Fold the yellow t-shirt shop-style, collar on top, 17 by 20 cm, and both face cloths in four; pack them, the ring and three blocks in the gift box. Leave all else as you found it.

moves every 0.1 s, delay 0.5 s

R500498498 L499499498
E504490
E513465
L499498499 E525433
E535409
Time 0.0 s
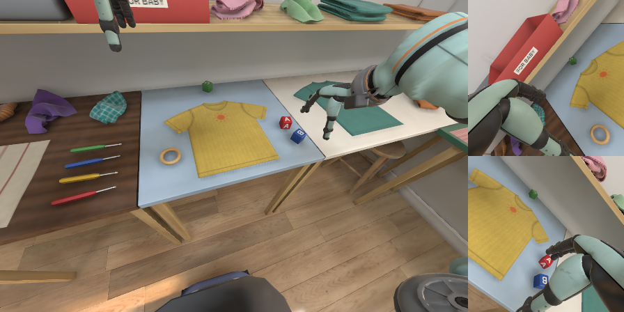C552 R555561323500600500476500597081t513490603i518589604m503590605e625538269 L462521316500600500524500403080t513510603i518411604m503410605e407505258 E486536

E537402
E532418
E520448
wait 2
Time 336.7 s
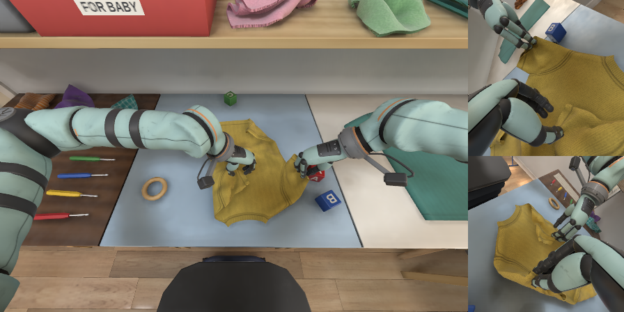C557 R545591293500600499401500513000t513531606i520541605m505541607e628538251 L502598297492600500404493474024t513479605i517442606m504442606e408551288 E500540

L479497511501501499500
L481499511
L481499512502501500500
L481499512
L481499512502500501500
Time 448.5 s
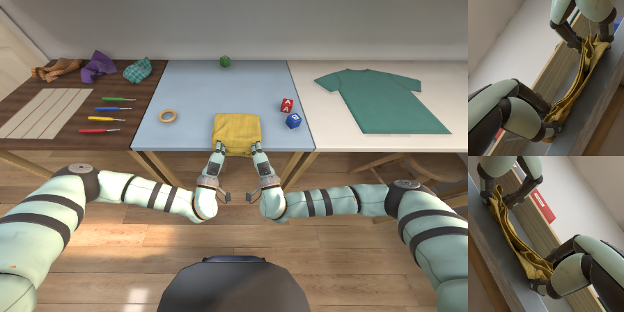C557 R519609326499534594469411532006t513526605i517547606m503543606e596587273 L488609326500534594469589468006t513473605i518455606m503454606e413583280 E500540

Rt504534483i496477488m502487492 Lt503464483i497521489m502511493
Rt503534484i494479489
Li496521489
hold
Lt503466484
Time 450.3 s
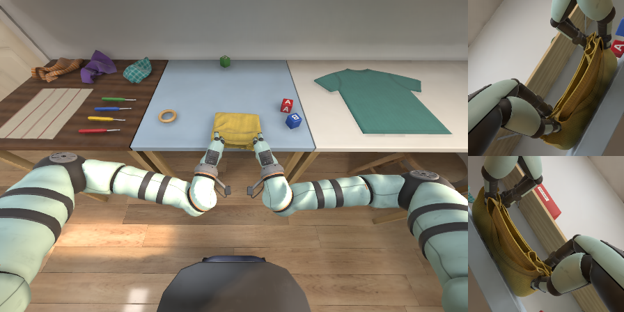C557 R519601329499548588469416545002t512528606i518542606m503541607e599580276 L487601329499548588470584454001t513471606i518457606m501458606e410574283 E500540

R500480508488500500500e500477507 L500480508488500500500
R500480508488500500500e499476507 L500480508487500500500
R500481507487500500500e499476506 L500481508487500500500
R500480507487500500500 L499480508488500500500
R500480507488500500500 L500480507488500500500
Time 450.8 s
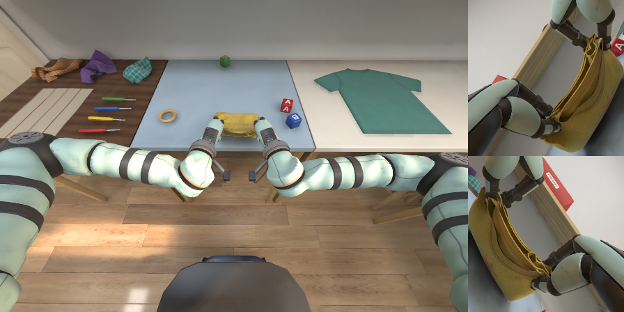C557 R519590333499569572469431566002t512527606i518542606m503541606e601566280 L488590333499569572470569434001t513471606i518457606m501459606e407559286 E500540

R500480506488500500500 L500480506487500500500
R500480506487500500500 L500479505487500500500
R500479505487500500500 L500479505488500500500
R500478505488500500500 L500478505488500500500
R500478504488500500500 L499478505487500500500
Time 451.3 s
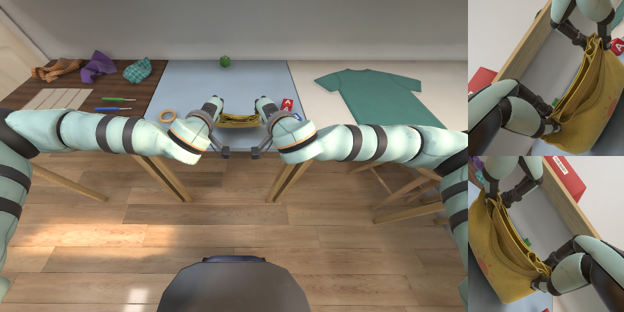C557 R519581338499584554468449580001t512527606i518542605m503541606e601553283 L487581337499584554470552420001t513472606i518457606m501459605e406545287 E500540

R500478504487500500500 L499478504488500500500
R500477504487500499500 L500477503488500500500
R500476503488500499500 L500476503488500500500
R499475500490500500500 L500475501489500500500
R499474498492500500500 L500474498491500500500
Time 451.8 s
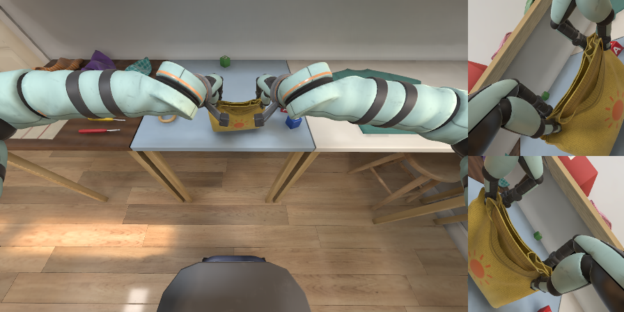C557 R519571340499594533468469590001t512527606i518542605m503540606e599541285 L487571340499595533470531410001t513472606i518458606m502459605e408534287 E500540

R500473495493500500500 L500473495494500500500
R500472493494500500500 L500472493495500500500
R500471491495500500500 L500471491495500501500
R500471490496501500500 L500470490496500500500
R500471490497501500500 L500470490497499500500
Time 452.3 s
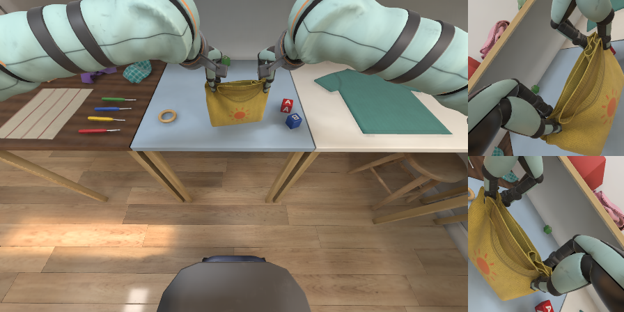C557 R519559341500599511468489594001t512527606i518542605m503540606e594531286 L488559341500599511470510405001t513472606i518458606m502459605e411525286 E500540

R500471490498500500500 L499471490498499500500
R500473490 L500473490499500500500
R500476491 L500476491
R500481493 L500481493
R500486495 L500487495
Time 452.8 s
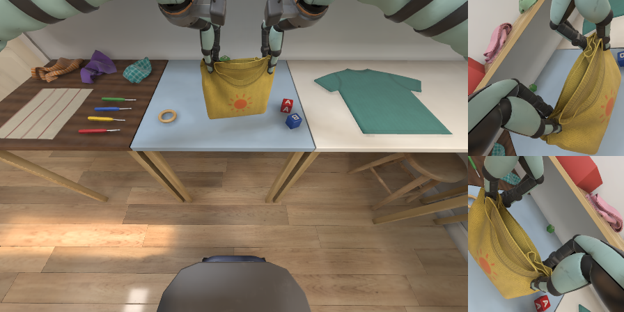C557 R519544337500600501469499595001t512527606i518542605m503540606e592521285 L488544337500600502469502405001t513472606i518458606m502459605e413516284 E500540

R500492497 L500493497
hold
hold
hold
hold
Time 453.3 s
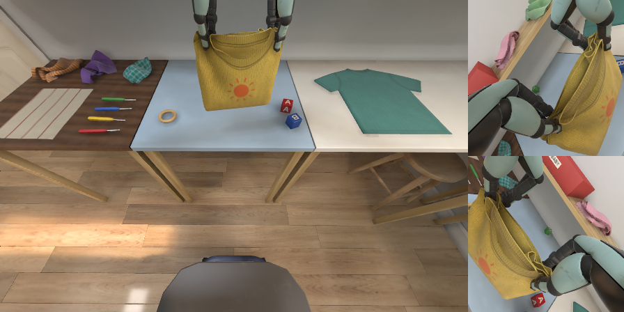C557 R519532333500600500468500595001t512527606i518542605m503540606e591515283 L488532333500600500470500405001t513472606i518458606m502459605e415510282 E500540

hold
hold
hold
hold
hold
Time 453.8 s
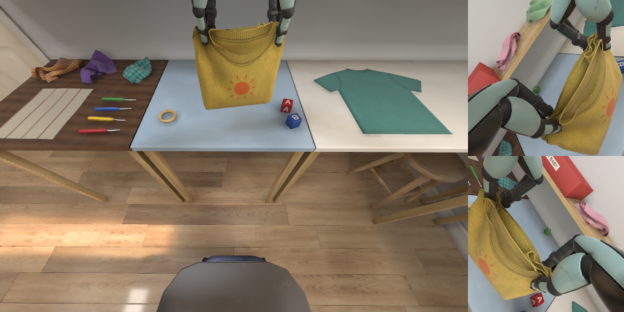C557 R519531333500600500469500595001t512527606i518542605m503540606e590514283 L488531333500600500470500405001t513472606i518458606m502459605e415509282 E500540

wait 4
R500497498 L499497498
R500494498e499495499 L499493498e502495499
R500489498e499489496 L500488497e501490496
R500484496e498485495 L500484496e503486496
R500481496501500500500e497483495 L500482497e504484496
R500477498e496478493 L500477498501500500500e504479494
R500476498e495477493 L500476498e505479494
R500474499e494478494 L500474499e506479494
